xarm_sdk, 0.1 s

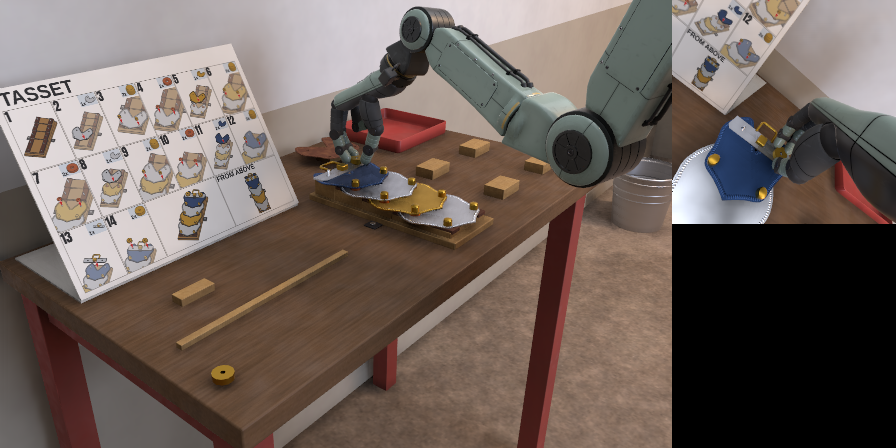R 661 13 867, 0 0 -100, 98 22 0, 15, tips 19 38 148, 31 72 150, 8 71 150, -13 50 71. Base. Camera -190 783 1277, 69 -58 -43, -65 -76 -1
arm.set_servo_cartesian([660.7, 13.1, 867.0, 179.9, 0.0, 102.7])
arm.set_gripper_position(109)
arm.move_thumb(19.0, 37.8, 148.1)
arm.move_index(31.3, 72.0, 150.0)
arm.move_middle(8.2, 71.4, 149.5)
arm.move_ring(-13.4, 49.6, 70.8)
base.move(0.0, 0.0, 0.0)

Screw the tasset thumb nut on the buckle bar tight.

arm.set_servo_cartesian([660.7, 13.2, 866.9, 179.9, 0.0, 98.4])
arm.set_gripper_position(4)
arm.move_thumb(23.0, 68.7, 136.1)
arm.move_index(28.3, 55.1, 143.8)
arm.move_middle(7.0, 57.1, 142.8)
arm.move_ring(-13.4, 50.2, 68.8)
